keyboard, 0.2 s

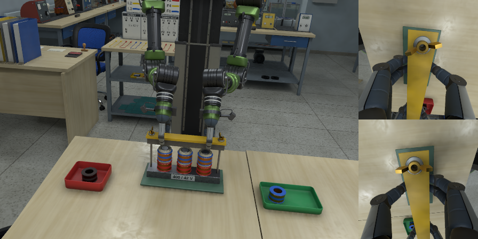R -30 562 1044, 1 100 4, 9 -4 99, 26, tips 0 -23 145, 12 20 146, -12 20 147. L 138 562 1029, 1 100 4, -9 4 -99, 26, tips 0 23 145, 12 -20 147, -12 -20 147. Base. Camera 1491, 2 42 91, 100 -5 0

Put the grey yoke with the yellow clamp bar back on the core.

R> f1 x15 L> a1 s1 x15
